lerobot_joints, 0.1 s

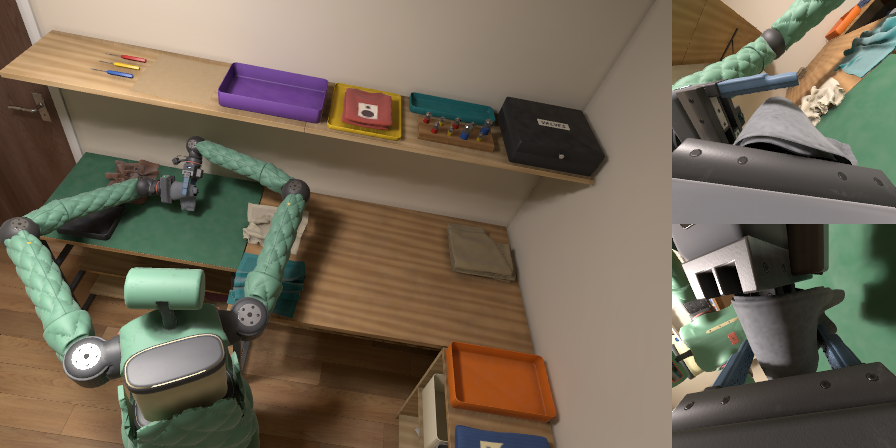R joints 109 39 -105 84 152 -102 -13, 753 -161 161, -67 37 -64, 57 -31 -77, 80. L joints 102 23 -109 86 -155 -60 -173, 756 -173 168, -48 -87 9, -43 14 -89, 4. Torso joints 407. Base. Camera -683 -39 1547, 58 -36 -73, -38 -91 15
{"right_j1.pos": 108.7, "right_j2.pos": 38.8, "right_j3.pos": -105.0, "right_j4.pos": 84.4, "right_j5.pos": 152.4, "right_j6.pos": -102.3, "right_j7.pos": -13.4, "right_grip.pos": 73, "left_j1.pos": 101.5, "left_j2.pos": 22.6, "left_j3.pos": -108.8, "left_j4.pos": 86.5, "left_j5.pos": -154.5, "left_j6.pos": -60.3, "left_j7.pos": -172.7, "left_grip.pos": 4, "t1.pos": 406.8, "forward.pos": 0.0, "left.pos": 0.0, "turn_left.pos": 0.0}

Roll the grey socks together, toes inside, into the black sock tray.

{"right_j1.pos": 108.4, "right_j2.pos": 39.1, "right_j3.pos": -104.9, "right_j4.pos": 85.4, "right_j5.pos": 152.2, "right_j6.pos": -101.5, "right_j7.pos": -13.1, "right_grip.pos": 73, "left_j1.pos": 101.5, "left_j2.pos": 22.7, "left_j3.pos": -108.8, "left_j4.pos": 86.6, "left_j5.pos": -154.6, "left_j6.pos": -60.3, "left_j7.pos": -172.8, "left_grip.pos": 3, "t1.pos": 406.8, "forward.pos": 0.0, "left.pos": 0.0, "turn_left.pos": 0.0}
